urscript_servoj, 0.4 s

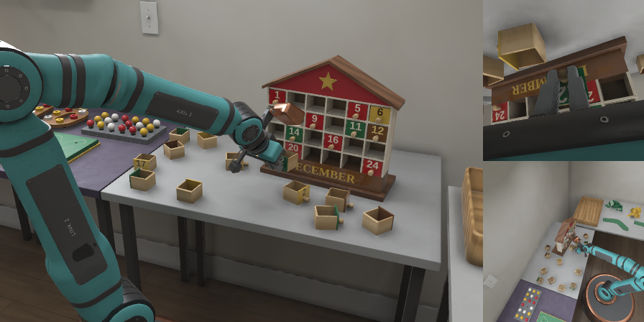R joints 19 -19 134 17 24 -22, 554 -141 93, 65 -10 -75, 16 99 1, 13. Base. Camera -515 -685 671, 77 47 -43, 52 -85 1
servoj([0.3299, -0.3270, 2.3456, 0.2885, 0.4229, -0.3880])
rq_move(226)
set_base([0.000, 0.000, 0.0000])

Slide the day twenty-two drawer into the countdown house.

servoj([0.5760, -0.2248, 2.3102, 0.9295, 0.5066, -1.2730])
rq_move(234)
